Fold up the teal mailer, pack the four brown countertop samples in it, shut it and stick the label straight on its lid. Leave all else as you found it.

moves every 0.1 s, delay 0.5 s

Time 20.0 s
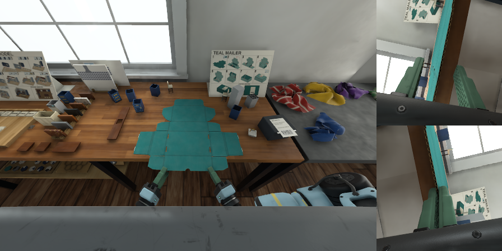C550 R523639305456501590500400501003e609594269 L477638304544500590500600500045e384604242 E500550

L500500500500501500460
L500500500500500500460
hold
L500500500
hold
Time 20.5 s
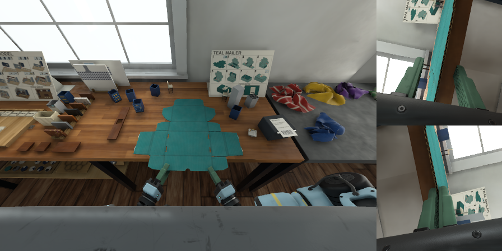C550 R523639305456501590500400501003e609594269 L478638306544500590500600500045e385605243 E500550

hold
hold
R501497500494500499500 L500496501494500500500
R501493501488500499500 L500493501488500500500
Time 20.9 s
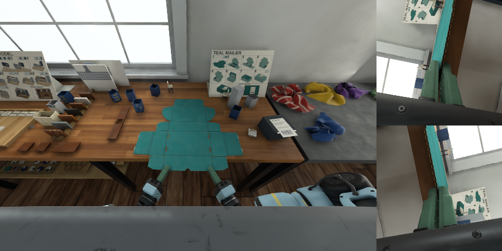C550 R523639305456500590500400500003e609594269 L478638306544500590500600500003e385605243 E500550

R500490502481500500500 L499490502481499500500
R500490502476500500500e516475507 L499490502476499500500
R501490503474500500500e514471510 L499489503475500500500
R501491503474500500500e513470511 L500490503474500500500e492479525
R501492502473500500500e511468512 L500491502474500500500e494476532
